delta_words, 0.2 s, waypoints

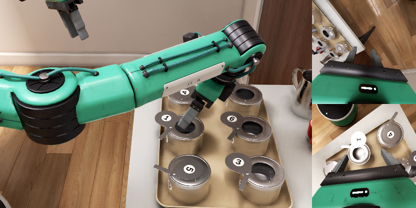R 83 558 678, -38 91 18, 41 -1 91, 104. L -196 461 855, 31 94 -12, -60 30 74, 45. Camera 663, 0 63 78, 100 0 0

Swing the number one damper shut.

R left 1 down 2 near 22 ccw 5 L away 1
